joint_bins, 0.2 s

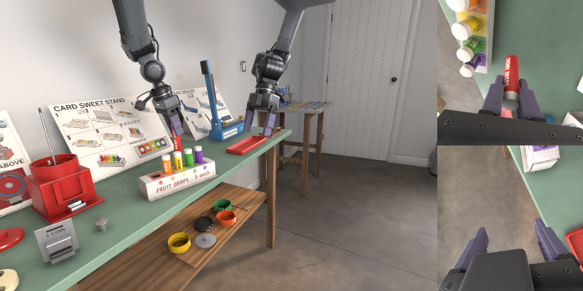R joints 21 10 -97 104 -30 -71 62, 111 136 994, 13 31 -94, 93 -38 0, 78. L joints 58 55 -97 99 -54 -7 16, 360 251 1004, -11 -25 -96, 93 -37 0, 24. Torso joints 702. Base. Camera -160 842 1176, 49 -82 -29, -87 -50 -6

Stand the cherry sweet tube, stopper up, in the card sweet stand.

128 128 128 128 128 128 128 212 131 141 125 117 130 142 108 52 128 128 128 128
